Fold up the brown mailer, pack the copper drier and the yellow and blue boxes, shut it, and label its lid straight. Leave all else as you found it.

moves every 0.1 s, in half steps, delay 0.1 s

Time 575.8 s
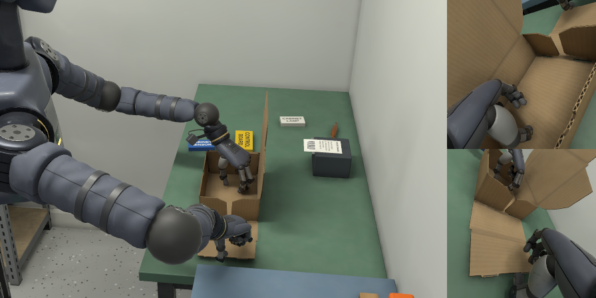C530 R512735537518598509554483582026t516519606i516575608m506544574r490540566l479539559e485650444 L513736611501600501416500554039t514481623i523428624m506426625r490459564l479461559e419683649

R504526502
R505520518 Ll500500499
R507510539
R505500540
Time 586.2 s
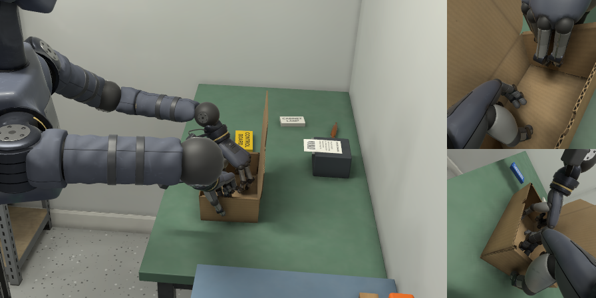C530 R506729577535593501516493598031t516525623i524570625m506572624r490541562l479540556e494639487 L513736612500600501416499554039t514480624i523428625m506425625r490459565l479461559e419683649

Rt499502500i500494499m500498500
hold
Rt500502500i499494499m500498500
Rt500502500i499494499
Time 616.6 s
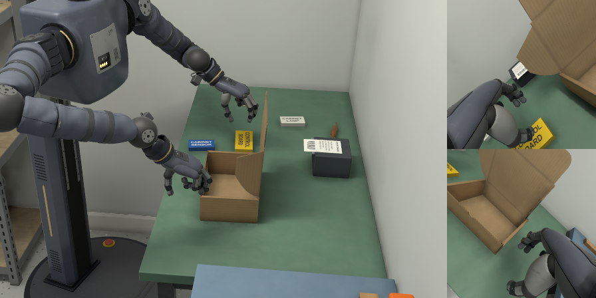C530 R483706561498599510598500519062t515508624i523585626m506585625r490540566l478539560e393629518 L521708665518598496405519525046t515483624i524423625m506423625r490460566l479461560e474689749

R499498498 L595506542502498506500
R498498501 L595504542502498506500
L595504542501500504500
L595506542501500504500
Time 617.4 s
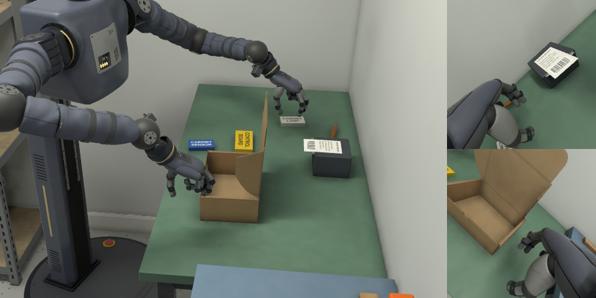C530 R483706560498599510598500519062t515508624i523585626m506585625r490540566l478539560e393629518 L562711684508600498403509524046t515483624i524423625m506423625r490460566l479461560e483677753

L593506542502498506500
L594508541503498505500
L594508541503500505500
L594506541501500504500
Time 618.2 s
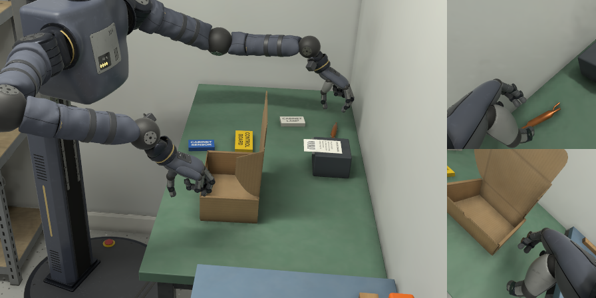C530 R483706560498599510598500519062t515508624i523585626m506585625r490540566l478539560e393629518 L601715701500600499403500523046t515483624i524423625m506423625r490460566l479461560e500670734

L500560500
L497522499
hold
hold
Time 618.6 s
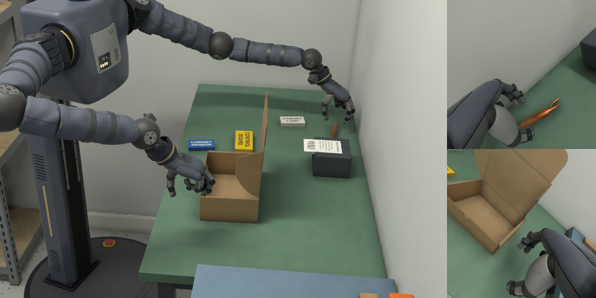C530 R483706560498599510598500519062t515508624i523585626m506585625r490540566l478539560e393629518 L601725701500600500403500523046t515483624i524423625m506423625r490460566l479461560e501672728

hold
hold
L500500500
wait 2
L500530493500506500500t500496500i500504500m500504500
L498556489500510500500t500495500i500505500m500505500
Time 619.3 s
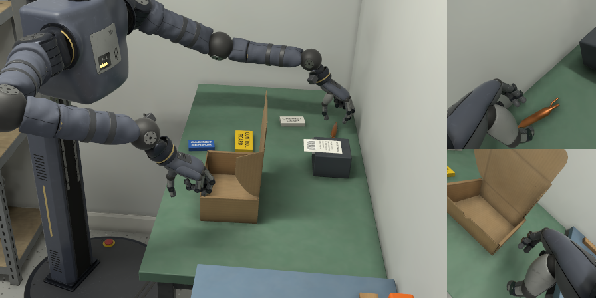C530 R483706560498599510598500519062t515508624i523585626m506585625r490540566l478539560e393629518 L601725701500600500403500523046t515483624i524423625m506423625r490460566l479461560e501672729

L497554492i500505500m500505500
L500534500t500496500i500505500m500505500
L500514500t500496500i500505500m500505500
L500502500i500505500m500505500
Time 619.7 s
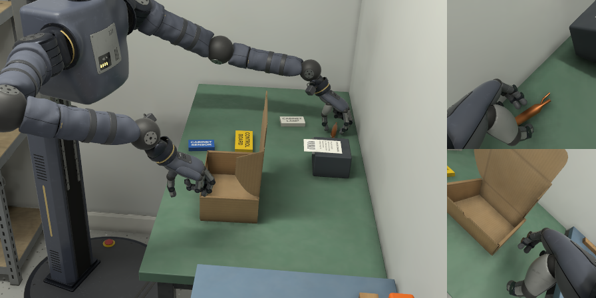C530 R484706560498599510598500519062t515508624i523585626m506585625r490540566l478539560e393629518 L601736700500600501404499527035t515479624i524429625m506428625r490460566l479461560e501674724

Lt500496500i500505500m500505500
Lt500496500i500505500m500505500
Lt500496500i500505500m500505500
Lt500496500i500505500m500505500
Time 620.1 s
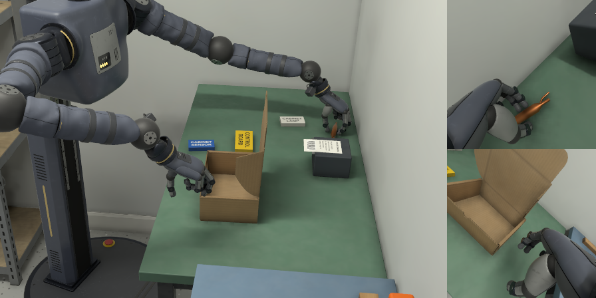C530 R483706560498599510598500519062t515508624i523585626m506585625r490540566l478539560e393629518 L601736700500600500404500527025t515474624i524435626m506435625r490460566l479461560e501675724

Lt500496500i500506500m500505500
Lt500496500i500506500m500505500
Lt500498500i500506500m500505500
Lt500496499i499502499m500501499
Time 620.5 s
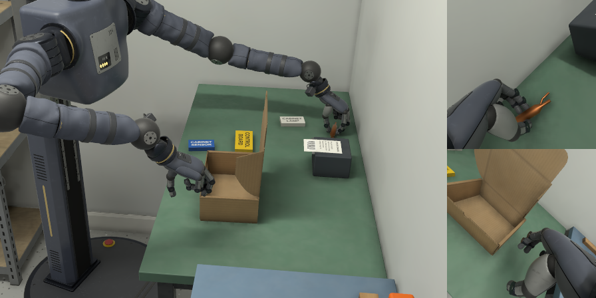C530 R483706560498599510598500519062t515508624i523585626m506585625r490540566l478539560e393629518 L601736700500600500404500527016t515471625i524441626m506440625r490460566l479461560e501675724

Lt501489497i499504498m500503498r500500498l500500498
Lt501483495i498506497m499505497r500500497l501500497
Lt502482494i499508497m499507497
Lt502482495i498509497m499508497r500500497l501499497
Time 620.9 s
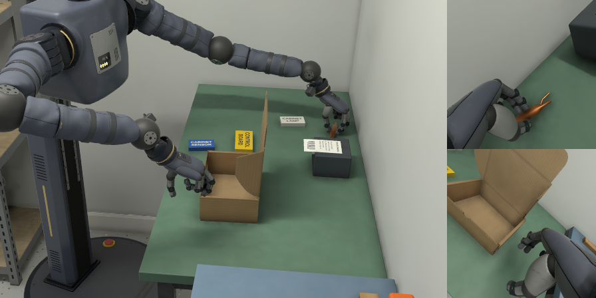C530 R483706560498599510598500519062t515508624i523585626m506585625r490540566l478539560e393629518 L601736700500600500404500527014t515470624i524441626m507441625r490460565l479461558e501675724

Lr500500497
Lt502483495l501500498
Li499510497r500500497l500500498
hold
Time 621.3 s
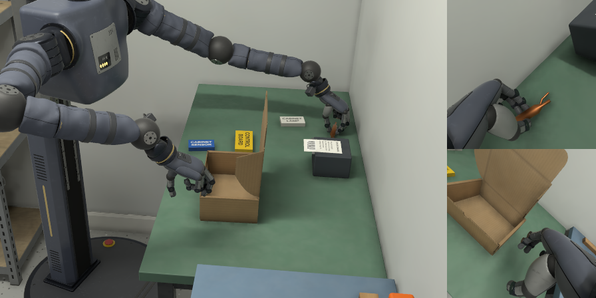C530 R483706560498599510598500519062t515508624i523585626m506585625r490540566l478539560e393629518 L601736700500600500404500527013t515469624i523441626m506441625r490460561l479460555e501675724

Lm500508496r500499497l500500498
L500496500
L500472500r500499498l500499498
L500442500
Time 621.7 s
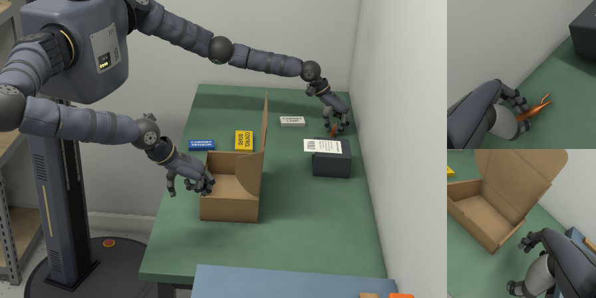C530 R484706560498599510598500519062t515508624i523585626m506585625r490540566l478539560e393629518 L601735700500600500404500527013t515469624i524442626m507441625r490459558l479461553e501674724

L498414501
L494400499500502500500r500499499l500499499
L476412489498506501500e494480545
L451440477498510501500
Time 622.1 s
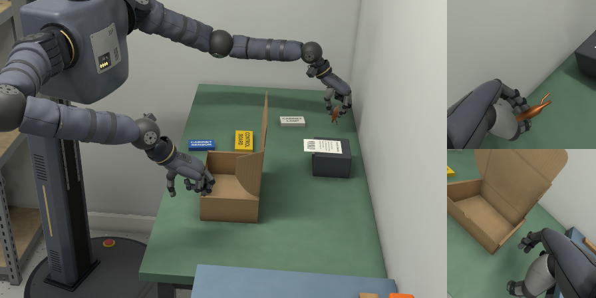C530 R483706560498599510598500519062t515508624i523585626m506585625r490540566l478539560e393629518 L600716700500600500404500528013t515469624i524442626m507441625r490458557l478459551e501671730

L423472467500516500500r499499499
L404492461500522500500
L396500456498524501500
L395502454498522501500
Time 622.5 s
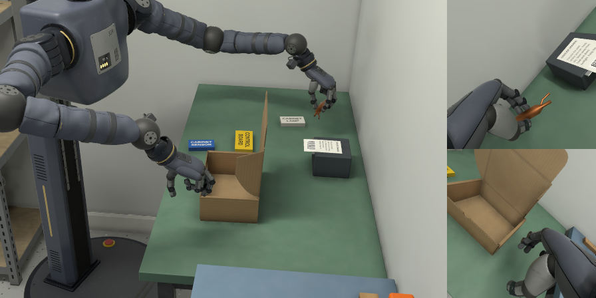C530 R483706560498599510598500519062t515508624i523585626m506585625r490540566l478539560e393629518 L583711692501600501408501540013t515469624i524442626m507441625r490457556l478459551e495672743

L395502454499522503500
L395502454499522503500
L397502453499522503500
L397502453500524500500
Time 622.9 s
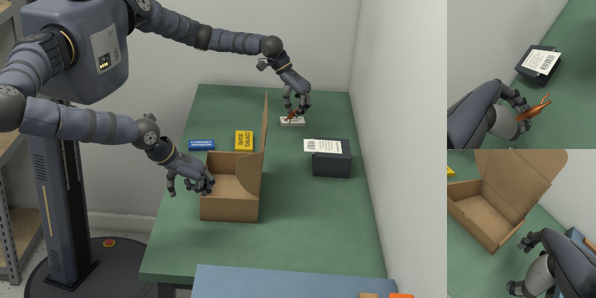C530 R483706560498599510598500519062t515508624i523585626m506585625r490540566l478539560e393629518 L561711682500600500416500554013t515469624i524442626m507441625r489457556l478459551e486674752

L396500456500524500500
L396500456498522501500
L398502455499522503500
L397502453499522503500
